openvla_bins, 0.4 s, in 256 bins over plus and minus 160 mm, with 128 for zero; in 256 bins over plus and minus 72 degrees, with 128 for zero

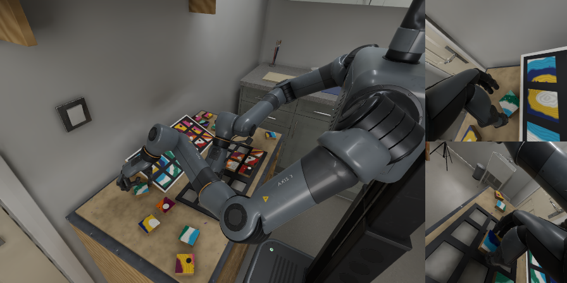R 11 149 773, -3 80 60, -48 51 -71, 45, tips 17 15 123, 26 76 125, 6 76 125, -14 43 57. L -262 148 749, -2 81 59, 96 -15 24, 60, tips 17 -8 123, 27 -85 125, 6 -85 125, -13 -40 67. Base. Camera 645, 3 -80 -60

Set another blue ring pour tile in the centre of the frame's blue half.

127 131 129 128 127 127 82 128 128 128 128 128 128 128 128 128 128 128 128 128 131 132 128 128 128 158 128 128 128 128 128 128 128 128 128 128 128 128 128 128 128
